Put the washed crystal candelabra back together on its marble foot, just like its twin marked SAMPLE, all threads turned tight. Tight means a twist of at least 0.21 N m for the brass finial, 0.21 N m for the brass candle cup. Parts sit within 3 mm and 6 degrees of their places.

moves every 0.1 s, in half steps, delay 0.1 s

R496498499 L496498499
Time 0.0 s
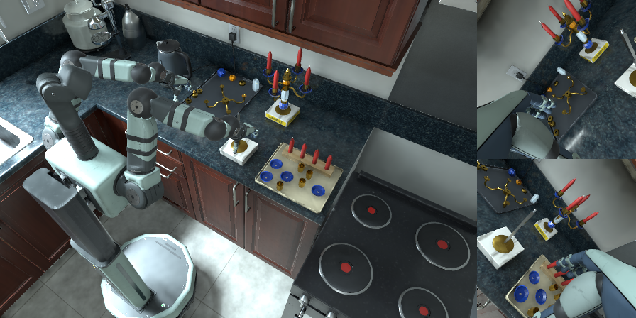C551 R502727452500600500555500584081t513490603i518589604m503590605r489590602e429663434 L442724512500600500444500417080t513510603i518411604m503411605r489410602e361667488

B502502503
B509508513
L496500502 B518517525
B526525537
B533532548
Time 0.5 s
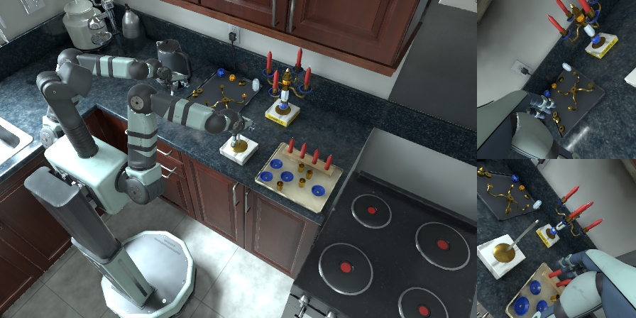C551 R499726464500600501551499586081t513490603i518589604m503590605r489590602e427663441 L436724520499600500448500414080t513510603i518411604m503411605r489410602e358667493

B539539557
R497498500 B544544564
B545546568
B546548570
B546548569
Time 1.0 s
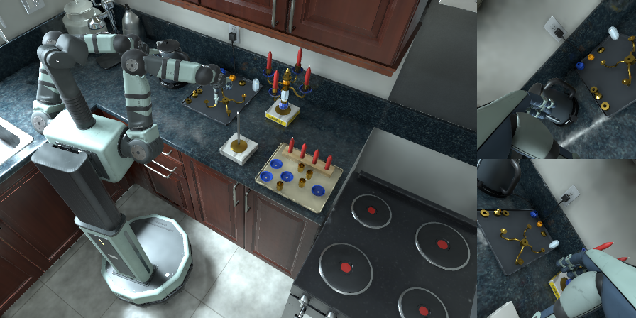C551 R477727524500600500530500595081t513490603i518589604m503590605r489590602e413663482 L403725565500600499469499405080t513510603i518411604m503411605r489410602e335667518

B544544565
B540540559
B535535551
B528528541
B520519530
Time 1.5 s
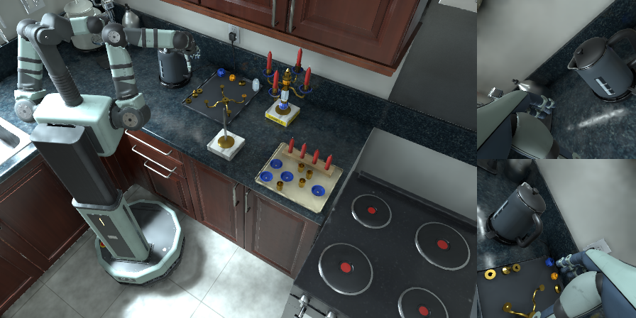C551 R442727575500600500509500600081t513490603i518589604m503590605r489590602e389663521 L361725599500600499490499400080t513510603i518411604m503411605r489410602e304667538

B511510517
hold
hold
hold
hold
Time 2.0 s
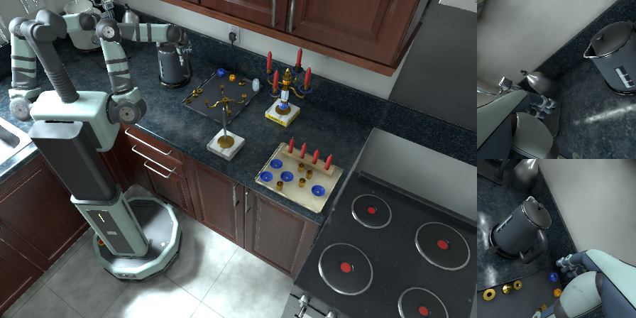C551 R435726582500600500505500600081t513490603i518589604m503590605r489590602e382662530 L353724603500600500494500400080t513510603i518411604m503411605r489410602e296667542

hold
hold
hold
hold
hold
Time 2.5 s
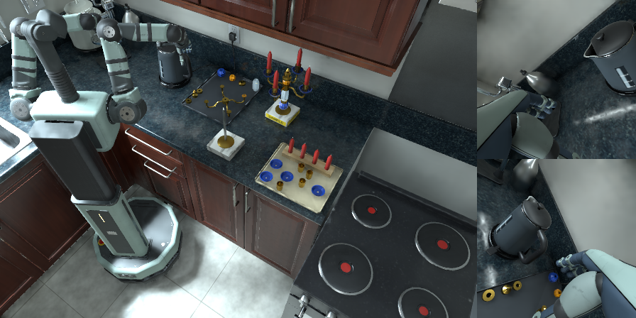C551 R435727583500600500505500600081t513490603i518589604m503590605r489590602e382663530 L353725604500600499494499400080t513510603i518411604m503411605r489410602e296667542

hold
R504508509501506502500
R512520521503512505500
R527538538506520508500
R539554550509528509500
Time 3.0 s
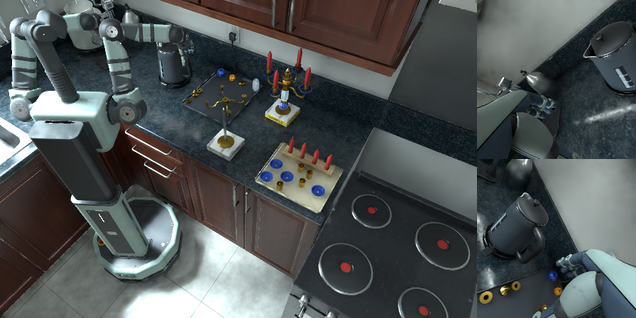C551 R437729586497600501511499599081t513490603i518589604m503590605r489590602e383663532 L353724603500600499494499400080t513510603i518411604m503411605r489410602e296667542

R544562557510532511500
R545562558509532514500
R545562558510534513500
R545562558510534513500
R544562557510534513500
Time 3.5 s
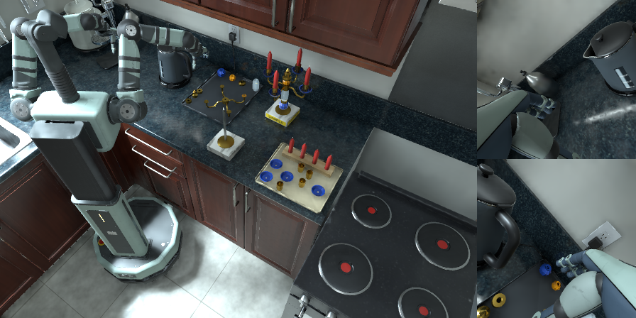C551 R449746602487598511539494592081t513490603i518589604m503590605r489590602e394671544 L353724604500600500494500400080t513510603i518411604m503411605r489410602e296667542

R544562557510534513500
R543562559510534513500
R544562561510534513500
R545562558510534511500e535564541
R545562558510534511500
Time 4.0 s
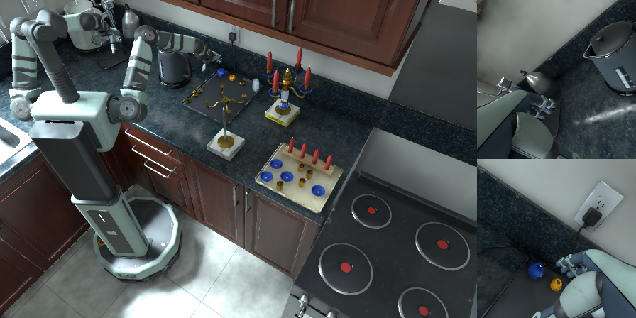C551 R461763619480595525566494575081t513490603i518589604m503590605r489590602e406683554 L353724603500600500494500400080t513510603i518411604m503411605r489410602e296667542

R543562559510534513500
R543562557510534513500
R540558552510532511500
R535548546509528509500
R524534533505520506500
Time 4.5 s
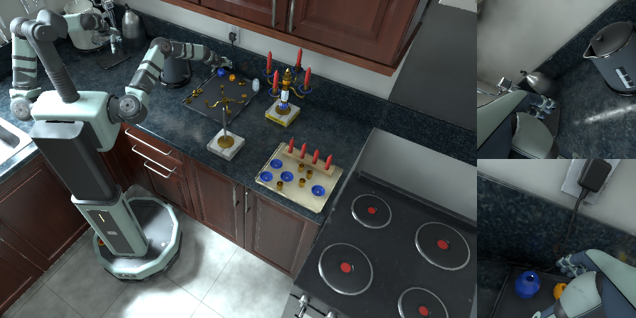C551 R473780635478590538585498552081t513490603i518589604m503590605r489590602e416701561 L353724604500600500494500400080t513510603i518411604m503411605r489410602e296667542

R514520520504512505500
R504506509503506501500
hold
hold
R496498497
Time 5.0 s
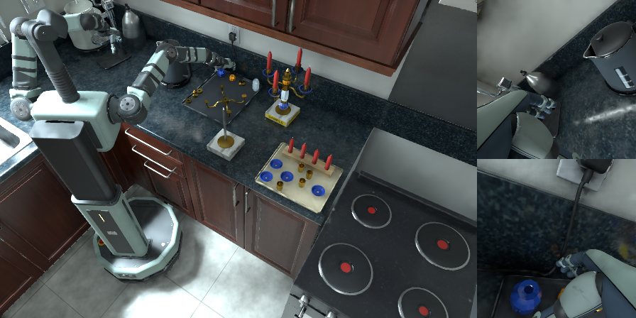C551 R476784639479588542589500545081t513490603i518589604m503590605r489590602e420709563 L353724603500600500494500400080t513510603i518411604m503411605r489410602e296667542

hold
hold
R496496495
hold
R496494495
hold
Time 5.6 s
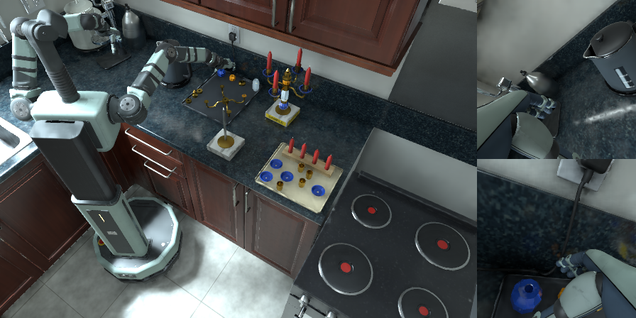C551 R476784639479588542589500545081t513490603i518589604m503590605r489590602e420708563 L353724604500600499494499400080t513510603i518411604m503411605r489410602e296667542

hold
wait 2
Ri501500500r500493501
Rm501500500r500468497
Ri502500500m502500500r501447475
Rr502456458
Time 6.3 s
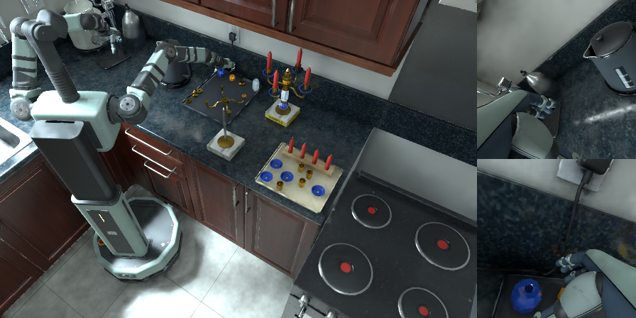C551 R476784639479588542589500545081t513490603i519589604m504590605r490567602e419708563 L353724603500600499494499400080t513510603i518411604m503411605r489410602e296667542

Rr501478462
hold
Rr501499494
Rr501500495
R497500499t500503501i500494501m500497500r500501496
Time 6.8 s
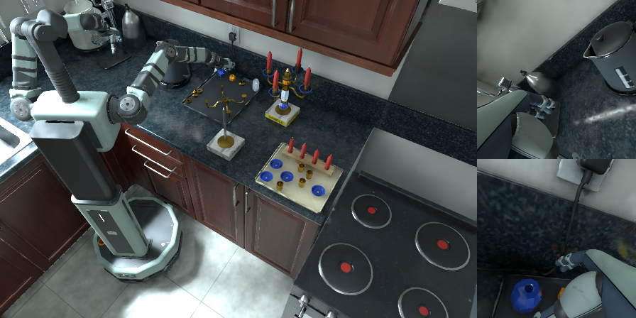C551 R476784639479588542589500545081t513489603i520589604m505590605r492533559e419708563 L353724603500600499494499400080t513510603i518411604m503411605r489410602e296667542

R496502500500498500500t500507501i500492501m500493500
R493506503500496500500t500510501m500490500
R492510506500492500500t500506500i500495500m500495500
R493514508500492500500t500504500i500495500m500495500
R491516509500492500500i500499500m500499500
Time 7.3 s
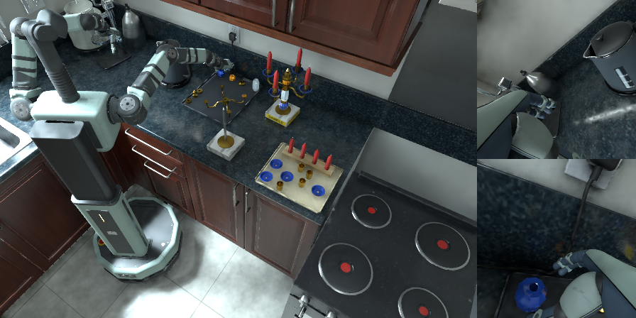C551 R475786640477588541587500549069t513499604i520579605m505581605r491534555e420710563 L353724603500600499494499400080t513510603i518411604m503411605r489410602e296667542

R488518512500492500500t500509501i500496501m500495500r500500499
R487518515t500502500i500499500m500498500r501500500
R488518512502498499500t500505500i500497500m500498500r501500500
R489512510t500511500i500494500m500494500r500500498
R492506506t500498500i500501500m500499500r499500500
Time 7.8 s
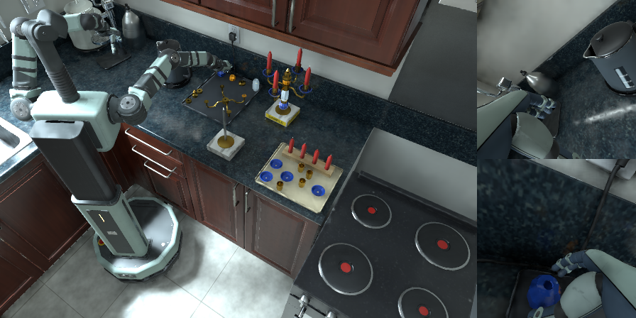C551 R473791644476588540585500552058t513505605i520575606m505577605r492534555e422716564 L353724604500600499494499400080t513510603i518411604m503411605r489410602e296667542

Rm500501500
hold
Rr500500501
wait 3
R496500497
R496504497
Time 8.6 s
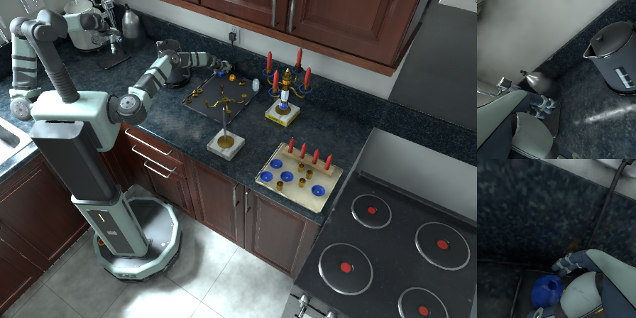C551 R472792645476588540585500552062t513502605i520576606m505576605r491534556e422718564 L353724604500600500494499400080t513510603i518411604m503411605r489410602e296667542

R498508496
R498508496
R498506496
R496506497
hold
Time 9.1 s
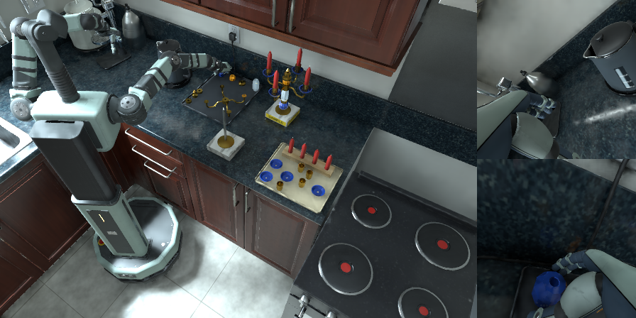C551 R472794645476588540585500552062t513502605i520576606m505576605r491534556e422719564 L353724604500600499494499400080t513510603i518411604m503411605r489410602e296667542

hold
hold
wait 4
R498494496t500502500i500498500m500497500
Rt500503500i500497500m500495500
Ri500497500m500495500
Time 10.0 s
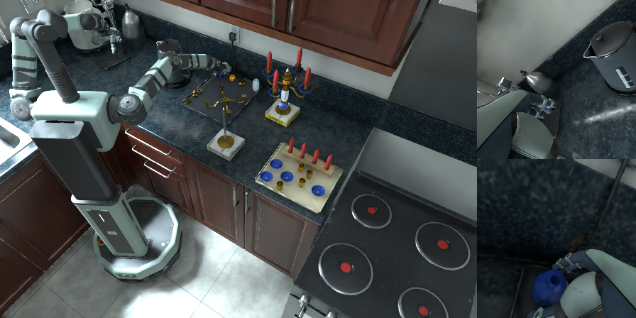C551 R472795645476588540585500552061t513503605i520576606m505576605r491534556e422720564 L353724604500600499494499400080t513510603i518411604m503411605r489410602e296667542

Rt500503500i500497500m500495500
Rt500503500i500496500m500495500
Rt500503500m500495500
Rt500503500i500496500m500495500
Rt500503500i500496500m500495500
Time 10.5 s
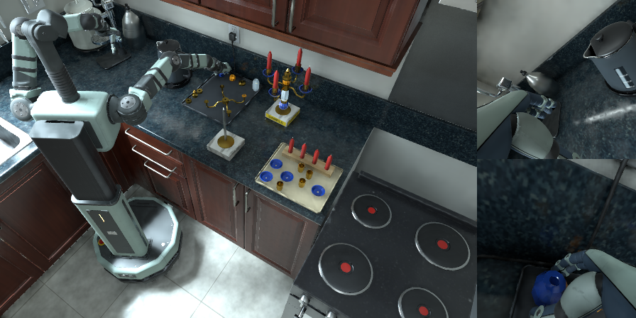C551 R472794645476588540585500552050t513507605i520571606m505568605r491534556e422719564 L353724604500600499494499400080t513510603i518411604m503411605r489410602e296667542

Rt500503500i500496500m500495500
Rt500499500i500495500m500500499
Ri500495500m500501500
R496496497i500494500
R496488497i500499500
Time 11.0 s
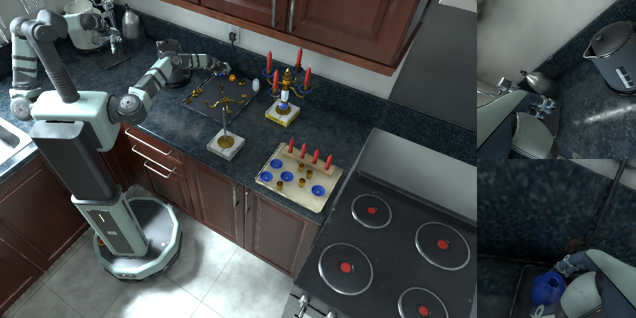C551 R472794645476588540585500552045t513507605i520564606m505566605r491534556e422719564 L353724603500600499494499400080t513510603i518411604m503411605r489410602e296667542

R497476495t500508499i500496499m500496499r500500499
R499462485500504500500t501517498i499493498m500492498r500500497
R502454466500510500500t501521497i499490498m500490497
R503450437500522500500t501517497m500490497e462432498
R506450409500530500500t501519497i499489498m500487497r500500498
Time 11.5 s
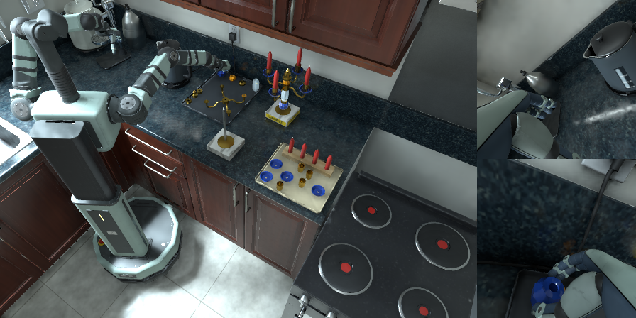C551 R473788642477588541587500549038t513511604i520560605m505565605r491534553e420712563 L353724604500600499494499400080t513510603i518411604m503411605r489410602e296667542

R507452397500534500500m500486497r500500498
R510454394500536500500t501520497i499490498m500487497r500500498
R510456396500536500500i499491498r500500498
R511456396500536500500
R509456396500536500500t501521496i499492498r500501498e465452477
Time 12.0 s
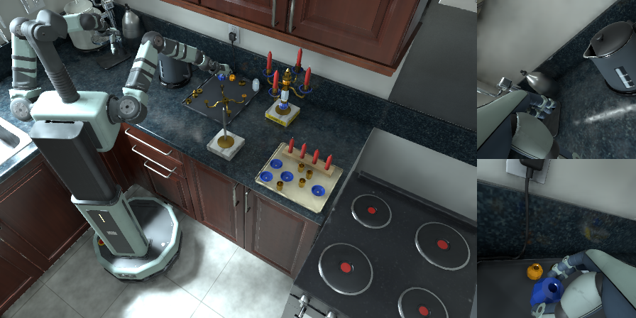C551 R476777616490588546598500521037t513511605i520558605m505563606r491534550e409691559 L353724603500600499494499400080t513510603i518411604m503411605r489410602e296667542

R507456397498536501500
R507456397498534501500
R509456396500534500500r500501498
R510456396499536498500
R510456398499536498500
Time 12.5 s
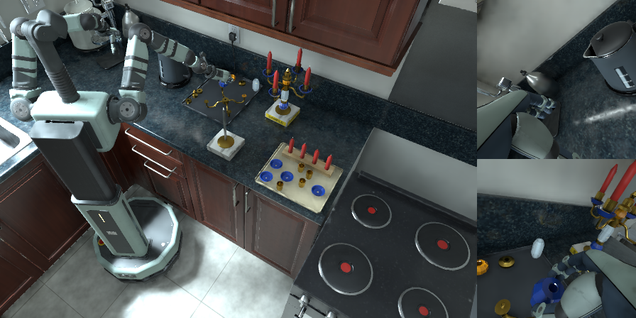C551 R479766589505588547599500489037t513511605i520558605m505563606r491535548e401678551 L353724604500600499494499400080t513510603i518411604m503411605r489410602e296667542

R510454398500536500500e475472474
R510456398498536501500
R508456399498536501500
R508456399500534500500
R510454398500534500500
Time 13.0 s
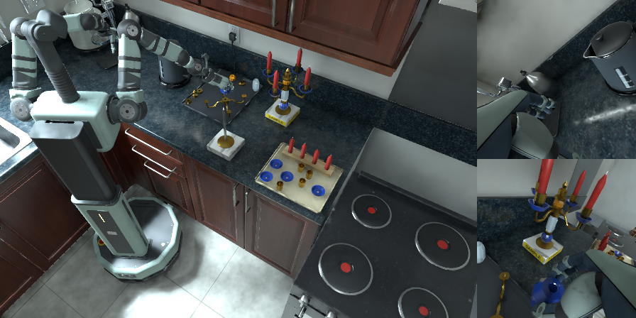C551 R483755563520588542591500458037t513511605i520558605m505563606r491536547e394670543 L353724603500600499494499400080t513510603i518411604m503411605r489410602e296667542

R510456400500534500500
R510456398500536500500
R510456398500536500500
R509456401499536498500
R508456399499536498500
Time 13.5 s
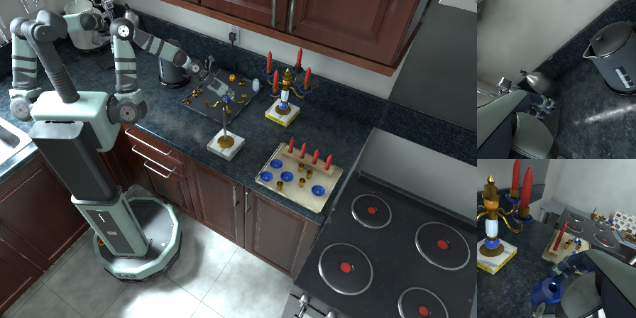C551 R487743536532588534572500431037t513511605i520558605m505563606r491536547e392664534 L353724603500600499494499400080t513510603i518411604m503411605r489410602e296667542

R508456399498534501500
R510456400498534501500e508494485
R511460406500532500500e511502504
R509464416500530500500e513506514
R505472440500522500500e511504508
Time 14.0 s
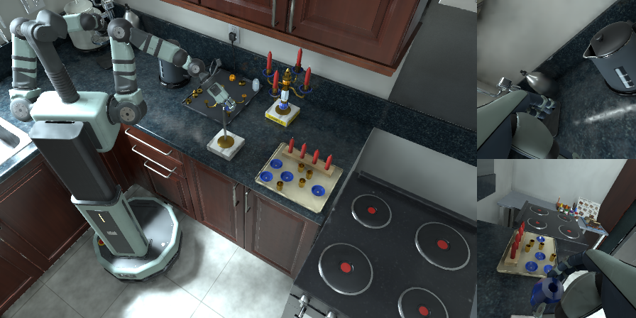C551 R490732509541588522547500412037t513511605i520558605m505563606r491536547e393662529 L353724603500600500494499400080t513510603i518411604m503411605r489410602e296667542

R502482462499514498500
R500490480
hold
hold
hold
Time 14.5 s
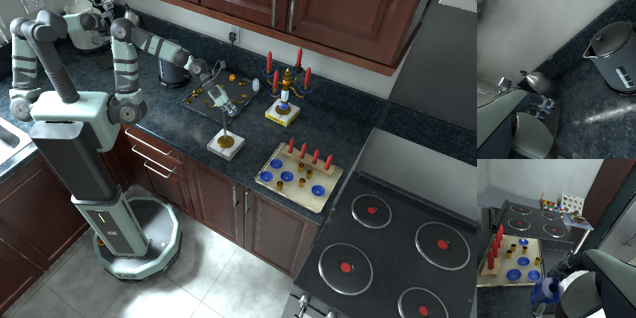C551 R491729500544588517537499407037t513511605i520558605m505563606r491536547e394662530 L353724603500600499494499400080t513510603i518411604m503411605r489410602e296667542

hold
hold
hold
R497500499
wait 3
B500499497
B499495487
B497489472
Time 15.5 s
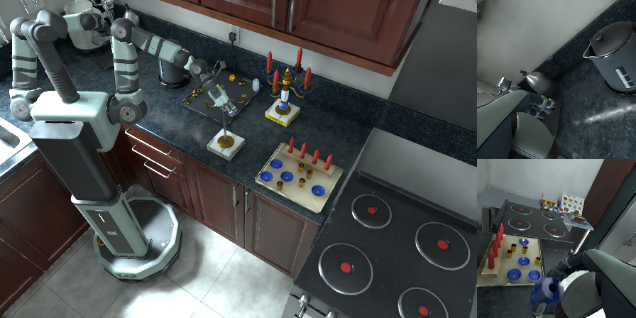C551 R492729500544588517537499407037t513511605i520558605m505563606r491536547e395662530 L354724603500600499494499400080t513510603i518411604m503411605r489410602e296667542

Rt502521496m500487495 B496483457
R507502492501500502500 B495479445
B493475436
B492473430
B492472426
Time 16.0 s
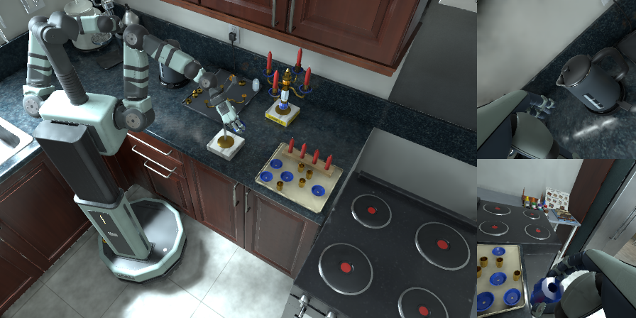C551 R501729471546588509521499402037t513511605i520558605m505563605r491536547e411662516 L382724596500600499478499402080t513510603i518411604m503411605r489410602e316667545

B492472426
B492473429
B493475435
B495478444
B496483456
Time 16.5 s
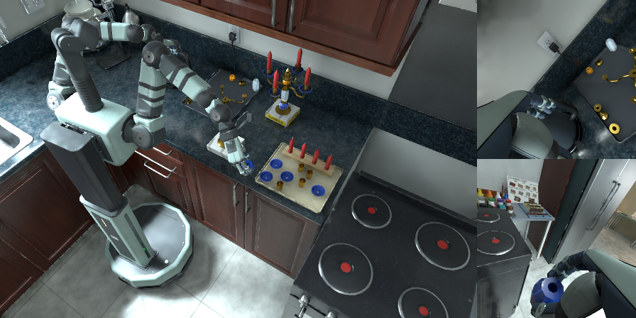C551 R507729423547588497495500400037t513511605i520558605m505563605r491536547e430662490 L424724574499600500453499412080t513510603i518411604m503411605r489410602e346667542

B497489470
B498495486
hold
hold
R497498501
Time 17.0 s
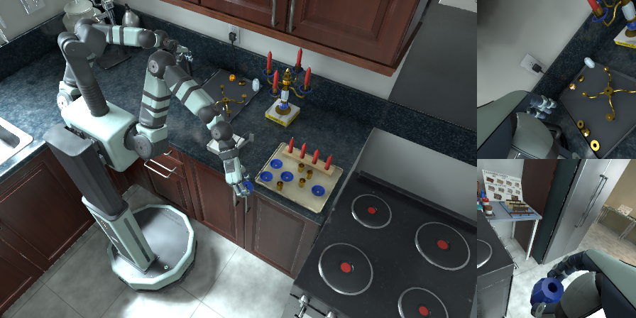C551 R505729405546588493485500401037t513511605i520558605m505563605r491536547e435662480 L437724564500600500445500416080t513510603i518411604m503411605r489410602e357667540

hold
hold
hold
hold
hold
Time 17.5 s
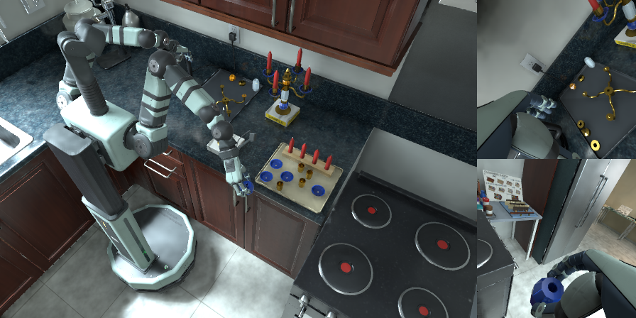C551 R506729405546588493486499401037t513511605i520558605m505563605r491536547e436662480 L438724564499600500445499416080t513510603i518411604m503411605r489410602e357667539

hold
hold
R497498505500494500500
R494498515500486500500
R491496530501476498500
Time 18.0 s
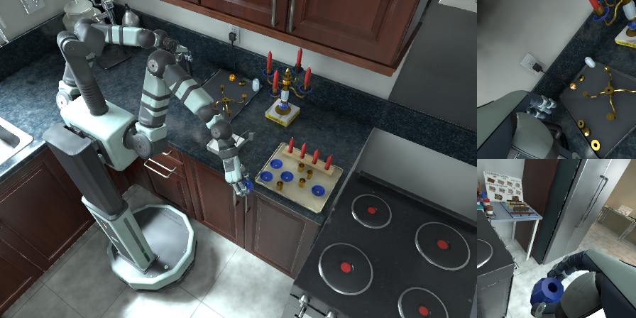C551 R505729406546588493487499401037t513511605i520558605m505563605r491536547e436662480 L437724564500600500445499416080t513510603i518411604m503411605r489410602e357667539

R489496541499468497500e465498515
R488496545499464497500e471506528
R489496548500462500500e476510532
R490496549500462500500e474506523
R493496546501462498500e476506520
